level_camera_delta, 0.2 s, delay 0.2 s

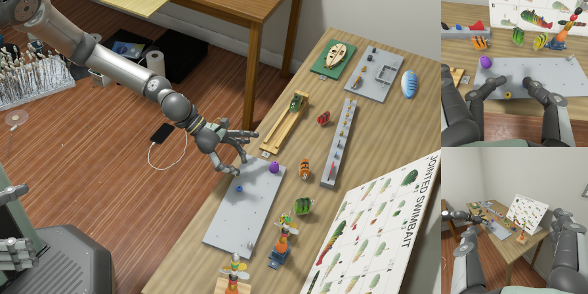R -310 661 417, 93 7 36, 37 -16 -92, 126, tips 0 -75 145, 23 74 147, 0 74 147, -23 74 147. L 77 995 819, 74 55 -38, -46 1 -89, 28, tips 0 24 145, 23 -103 129, 0 -22 146, -23 -102 130. Base. Camera 1075, 2 75 66, 100 -3 0

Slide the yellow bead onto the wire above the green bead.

R500500500500500500500 L494526518499498499501t500500500i500500500m500500500r500500500 B500500500
